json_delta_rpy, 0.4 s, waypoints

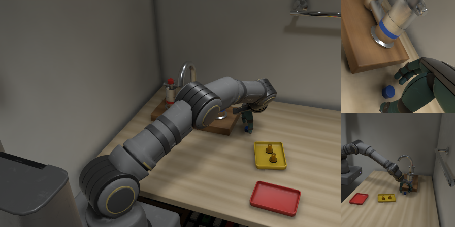R 645 -139 24, 1 0 -100, 87 49 0, 49, tips 13 8 104, 18 70 106, 3 69 106. Base. Camera -385 -404 763, 74 40 -54, 43 -90 -8

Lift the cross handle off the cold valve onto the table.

{"arm": {"position": {"x": 34.2, "y": 70.5, "z": 89.7}, "rotation": {"roll": -0.1, "pitch": 0.2, "yaw": -13.5}, "grip": 1.00, "thumb": {"thumb_x": 0.0, "thumb_y": -15.0, "thumb_z": 0.0}, "index": {"index_x": 0.0, "index_y": 16.0, "index_z": 0.0}, "middle": {"middle_x": 0.0, "middle_y": 17.0, "middle_z": 0.0}}, "base": {"forward": -0.1, "left": -0.1, "turn_left": 0.0}}
